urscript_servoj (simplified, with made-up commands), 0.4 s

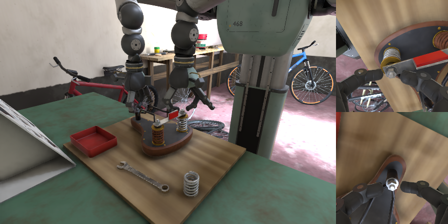R joints 108 49 -126 117 -65 0 -52, 456 -270 87, 0 -1 -100, -90 -44 0, 23, tips 0 -21 128, 23 100 131, 0 19 130, -23 97 134. L joints 103 -4 -109 98 -68 10 -15, 416 -91 118, -1 0 -100, 89 -46 -1, 23, tips 0 21 129, 23 -98 133, 0 -20 131, -23 -101 131. Torso joints 764. Base. Camera 891 248 368, -70 -59 -40, -65 76 0
right: servoj([1.8815, 0.8551, -2.1968, 2.0387, -1.1397, 0.0022, -0.9008])
right: rq_move(209)
right: set_thumb([0.000, -0.021, 0.128])
right: set_index([0.023, 0.100, 0.131])
right: set_middle([0.000, 0.019, 0.130])
right: set_ring([-0.023, 0.097, 0.134])
left: servoj([1.7916, -0.0759, -1.9016, 1.7106, -1.1909, 0.1759, -0.2646])
left: rq_move(208)
left: set_thumb([0.000, 0.021, 0.129])
left: set_index([0.023, -0.098, 0.133])
left: set_middle([0.000, -0.020, 0.131])
left: set_ring([-0.023, -0.101, 0.131])
set_torso([0.764])
set_base([0.000, 0.000, 0.0000])

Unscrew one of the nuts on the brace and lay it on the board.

right: servoj([1.8455, 0.8705, -2.1460, 2.0341, -1.1722, -0.0102, -0.4625])
right: rq_move(220)
right: set_thumb([0.000, -0.018, 0.129])
right: set_index([0.023, 0.102, 0.129])
right: set_middle([0.000, 0.017, 0.131])
right: set_ring([-0.023, 0.102, 0.130])
left: servoj([1.8529, -0.0991, -1.9691, 1.7230, -1.1025, 0.2239, -0.8547])
left: rq_move(219)
left: set_thumb([0.000, 0.018, 0.129])
left: set_index([0.023, -0.103, 0.129])
left: set_middle([0.000, -0.016, 0.131])
left: set_ring([-0.023, -0.102, 0.129])
set_torso([0.765])
set_base([0.000, 0.000, 0.0003])
